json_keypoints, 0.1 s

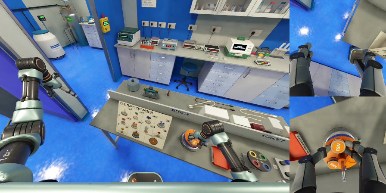R 344 -348 98, 0 0 -100, 53 85 0, 34, tips 0 -26 146, 12 26 147, -12 24 147. L 563 533 336, 9 3 -100, 0 -100 -3, 126, tips 0 75 145, 12 -74 147, -12 -74 147. Base. Head 0 48. Camera 132 1 808, 67 0 -75, 0 -100 0
{"right": {"points": [343.6, -348.6, 218.1, 329.8, -371.2, 98.0, 358.4, -325.2, 98.2], "thumb": [0.0, -26.3, 145.5], "index": [11.5, 25.6, 146.5], "middle": [-11.5, 24.3, 146.8]}, "left": {"points": [552.4, 530.1, 455.6, 563.5, 460.4, 334.1, 563.1, 606.5, 338.2], "thumb": [0.0, 75.1, 145.4], "index": [11.5, -74.1, 146.5], "middle": [-11.5, -74.0, 146.6]}, "base": [0.0, 0.0, 0.000], "head": [-0.001, 0.839]}

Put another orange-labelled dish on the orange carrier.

{"right": {"points": [343.7, -348.8, 218.1, 327.9, -374.4, 98.0, 360.5, -322.2, 98.3], "thumb": [0.0, -30.3, 145.5], "index": [11.5, 30.6, 146.5], "middle": [-11.5, 29.3, 146.8]}, "left": {"middle": [-11.5, -74.1, 146.5]}, "head": [0.002, 0.839]}
